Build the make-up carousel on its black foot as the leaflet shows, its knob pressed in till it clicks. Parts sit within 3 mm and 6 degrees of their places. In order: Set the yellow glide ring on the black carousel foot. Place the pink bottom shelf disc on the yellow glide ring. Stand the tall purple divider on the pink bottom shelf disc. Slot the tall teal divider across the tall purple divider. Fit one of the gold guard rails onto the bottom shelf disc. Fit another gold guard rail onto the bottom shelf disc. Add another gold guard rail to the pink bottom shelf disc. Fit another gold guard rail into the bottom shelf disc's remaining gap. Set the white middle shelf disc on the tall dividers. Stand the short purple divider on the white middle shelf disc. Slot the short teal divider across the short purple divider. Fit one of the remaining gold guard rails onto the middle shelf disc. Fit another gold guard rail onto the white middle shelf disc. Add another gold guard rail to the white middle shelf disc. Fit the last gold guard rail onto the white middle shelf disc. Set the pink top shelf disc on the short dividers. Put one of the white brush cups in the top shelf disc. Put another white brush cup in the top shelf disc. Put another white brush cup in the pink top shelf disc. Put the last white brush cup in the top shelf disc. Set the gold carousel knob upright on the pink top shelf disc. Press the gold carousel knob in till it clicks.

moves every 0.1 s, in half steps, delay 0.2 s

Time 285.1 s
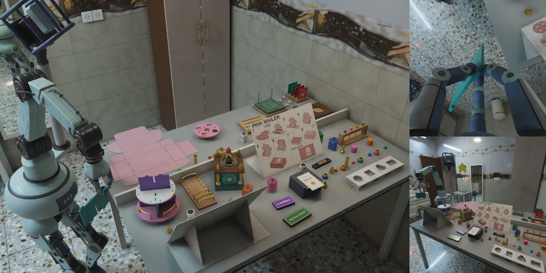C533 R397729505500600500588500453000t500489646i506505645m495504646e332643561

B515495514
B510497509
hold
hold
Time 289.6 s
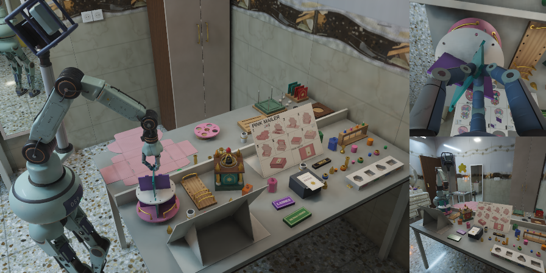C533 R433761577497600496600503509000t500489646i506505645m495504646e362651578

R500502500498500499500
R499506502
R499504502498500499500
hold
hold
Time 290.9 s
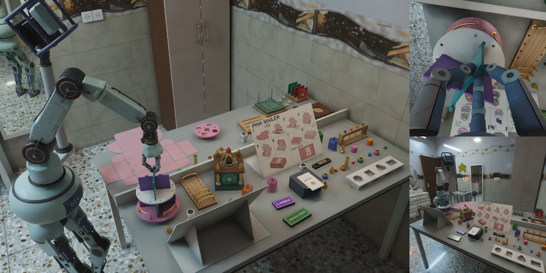C533 R433763577498600495600502509000t500489646i506505645m495504646e363651578

R500506500
R500500500
hold
R500500500
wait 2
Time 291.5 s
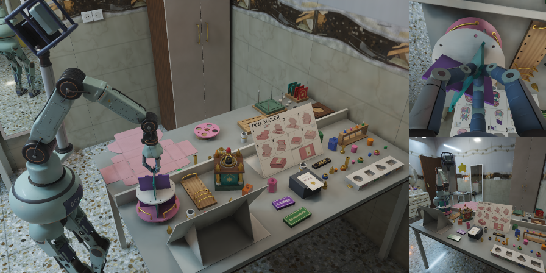C533 R433764577498600495600502509000t500489646i506505645m495505646e363652578

hold
Rt500512494i487492491m514491490
Rt500501499i499499499m501499499
Rt500498500i502501500m498501500
Rt500496500i503502500m497502500
Rt500495500i505502500m494503500
Rt500495500i506502501m493503500
Rt500498500
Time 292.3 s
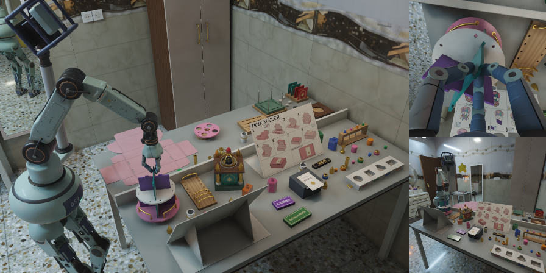C533 R433764577498600494600502509007t500486646i508506645m492506646e363652578

Rm496501501
Ri502501501
R503500499
hold
R502500501
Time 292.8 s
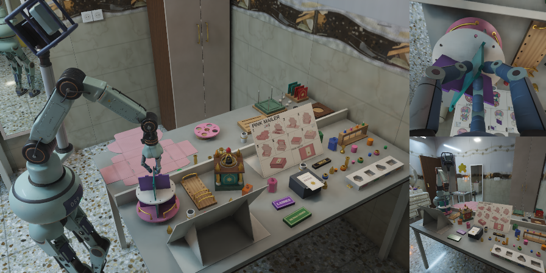C533 R433764577498600494600502509017t500483646i513508646m486509646e363652578

hold
hold
R503476499500496500500
R511450501500490500500
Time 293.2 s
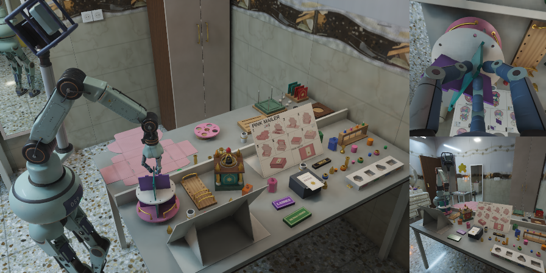C533 R434764577498600494600502509018t500483646i514509647m485509647e364652578

R532442504498468499500
R553450507496446500500
R566462509495434502500
R570474509495430502500
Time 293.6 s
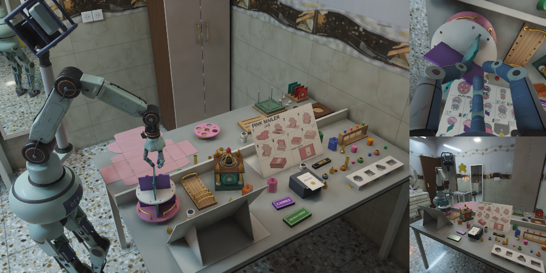C533 R438754578500600493597502526018t500483646i514509647m485509647e362650579

R573486509492428502500
R570496509492428502500
R570504509491428504500
R570512509491428504500
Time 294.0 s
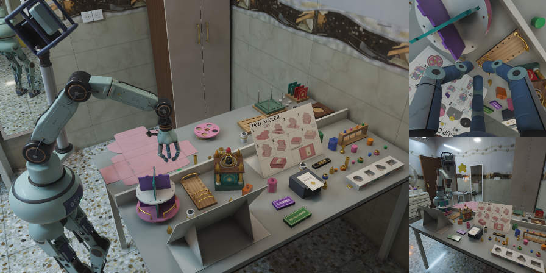C533 R454749580503599488570507571018t500483646i514509647m485509647e369656581

R570532509491428504500
R570550509490428506500
R568562510489430508500
R563568510490434506500
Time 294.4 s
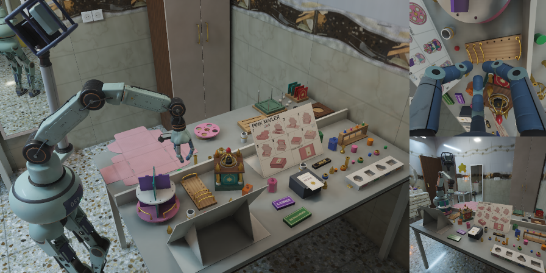C533 R469753582506598484522515596018t500483646i514509647m485509647e380668584

R550576505491442504500
R535582503491452504500
R520578502494466503500
R508568502496476503500
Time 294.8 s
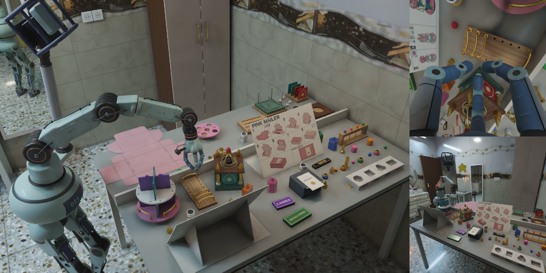C533 R482769584509597480475522594018t500483646i514509647m485509647e391685587

R502554501497484501500
R500540500498490499500
R500522500
R499508502500500500500
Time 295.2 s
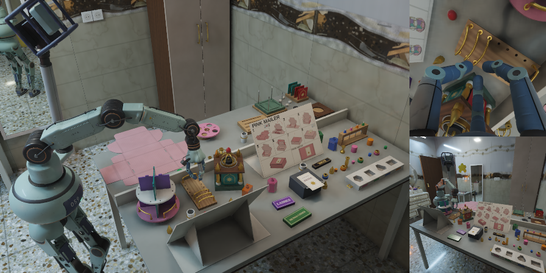C533 R484783584511597478459525588018t500483646i514509647m485509647e395694588

hold
hold
R501518498
R503540499
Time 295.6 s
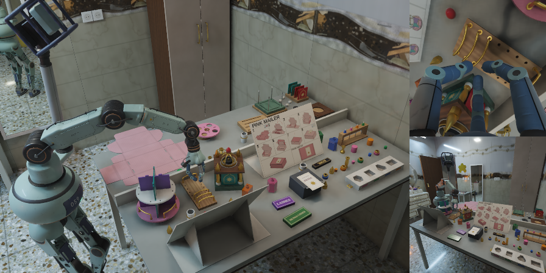C533 R484785584511597478458525587018t500483646i514509647m485509647e396695588

R505552498499500502500
R505554498
R503552499
R501542498
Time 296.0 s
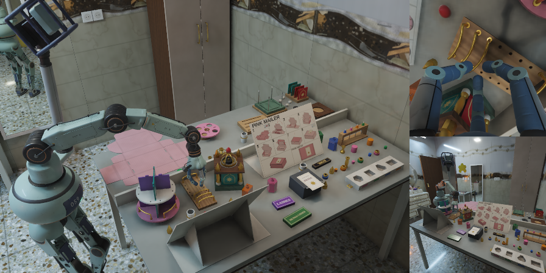C533 R484793584510597478458525587018t500483646i514509647m485509647e397700588

R501532498
R500524500
R500514500
hold
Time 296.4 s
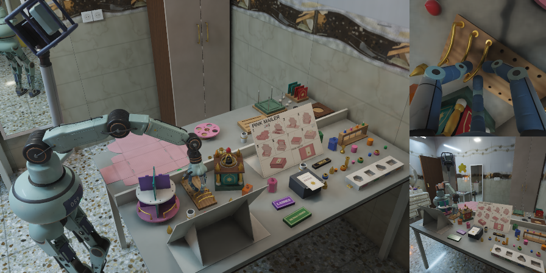C533 R485802584510597478458525587018t500483646i514509647m485509647e399706588

hold
hold
Rt500504500i496497500m504497500
hold
Rt500504501i495497500m505497500
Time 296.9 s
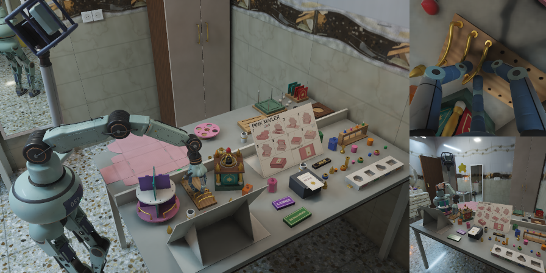C533 R485803584511597478458525587018t500483646i514509647m485509647e399707588

Rt500504501i495497500m505497500
Rt500499500i497498500m505497500
Rt500499499i500500499m506496499
Rt500504499i498498499m502498499
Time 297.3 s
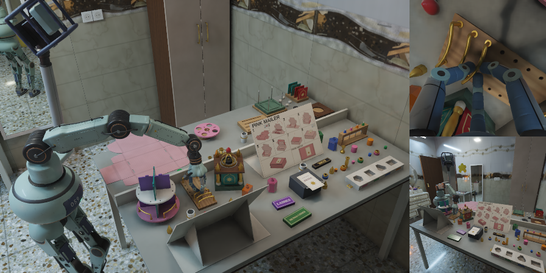C533 R485803584511597478458525587008t500487648i509506648m490506648e399707588

Rt500508497i494496496m505497496
Rt500511496i490494495m508494494
Rt500512495i488492493m511493493
Rt500511495i490493494
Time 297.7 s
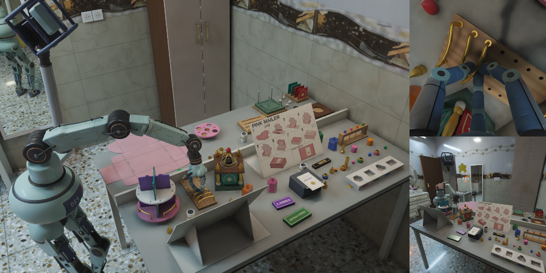C533 R485803584511597478458525587004t500487647i507505646m493505647e399707588

hold
Rm509492494
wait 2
R500472500
R500438500500502500500
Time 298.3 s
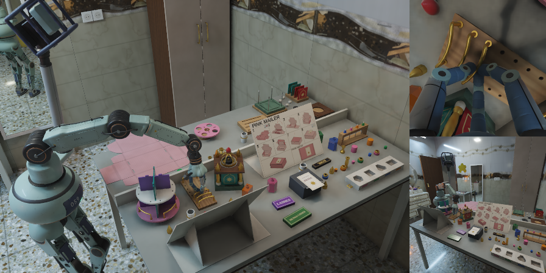C533 R485803584511597478458525587003t500488647i506505646m494505646e399707588

R500406500502510497500
R500386500505520496500
R497374498508536493500
R492370493511552488500
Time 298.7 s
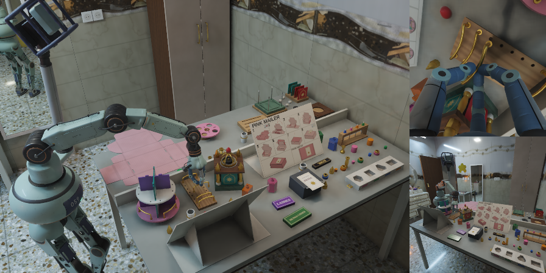C533 R485788584511597478463525590003t500488647i506505646m494505646e397700588

R479384488514562487500
R467396481517572486500
R462410479517574486500
R462418479517572486500
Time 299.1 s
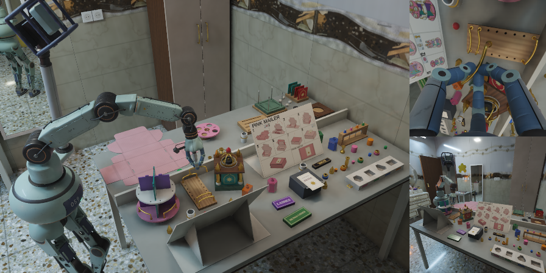C533 R481761582512598483505517599003t500488647i506505646m494505646e391684586

R462428479518574489500
R460438478519576490500
R460462478518574492500
R459482475519574495500
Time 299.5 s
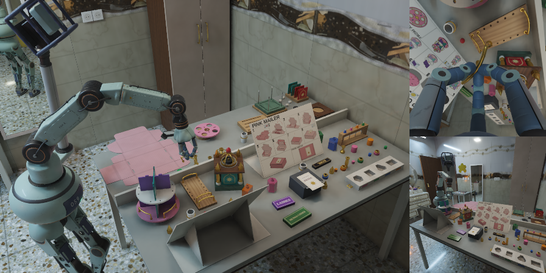C533 R473744577514598489558501581003t500488647i506505646m494505646e380667581

R456494476519574495500
R455498475519576495500
R455500477521576496500
R456500476520574497500
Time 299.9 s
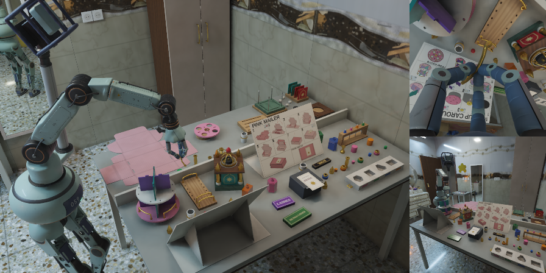C533 R464740572515599496592487536003t500488647i506505646m494505646e371658577

R458500477519572499500
R456500476521574500500
R456498476522576501500
R456498476521574503500
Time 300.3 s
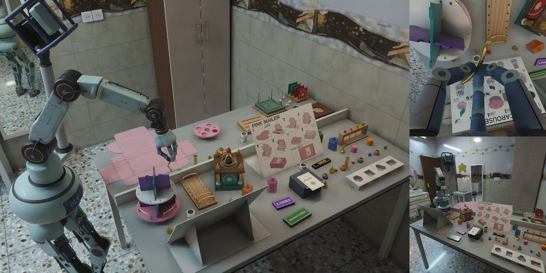C533 R454740567517599502596484479003t500488647i506505646m494505646e363651573

R456500476522574505500
R455500477522572505500
R455500477522574505500
R456500476521574507500
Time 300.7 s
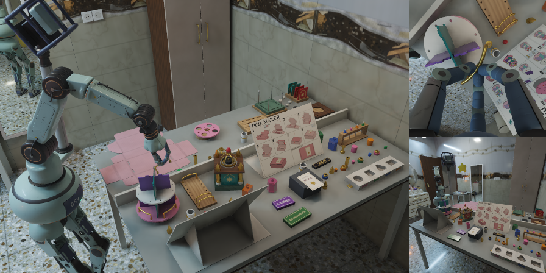C533 R444740561518598510570494428003t500488647i506505646m494505646e355647570

R456502476522572510500
R458506477524572511500
R458510477523572513500
R457514478521570512500
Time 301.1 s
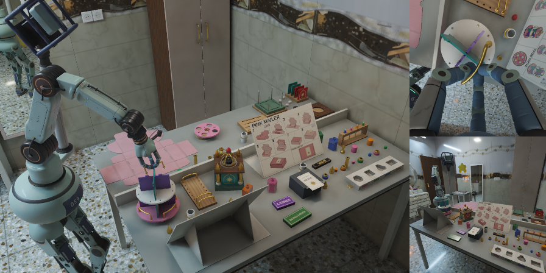C533 R435740556519597516520512403003t500488647i506505646m494505646e348643568

R461516480519564511500
R465516481518558512500
R472514484516548511500
R476512486513540510500
